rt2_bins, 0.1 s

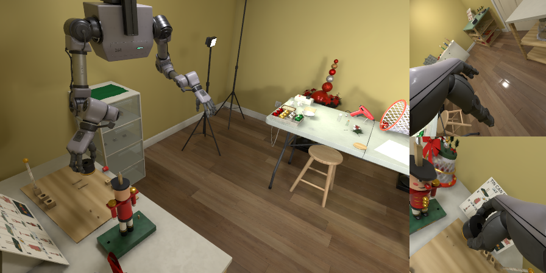R 449 -415 278, 0 0 -100, 47 -88 -1, 49, tips 15 15 124, 23 79 125, 5 79 126, -12 42 56, -28 40 51. L 306 344 239, 10 12 -99, -99 6 -9, 96, tips 15 12 123, 26 -105 124, 5 -106 125, -16 -106 122, -40 -102 103. Base. Camera 1290 -635 898, -60 61 -51, 68 73 7

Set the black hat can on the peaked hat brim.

0 145 132 142 128 128 138 165 128 128 128 128 128 128 128 128 128 128 128 128 128 128 128 128 128 128 128 128 128 0 128 128 128 128 128 128 128 128 128 128 128 128 128 128 128 128 128 128
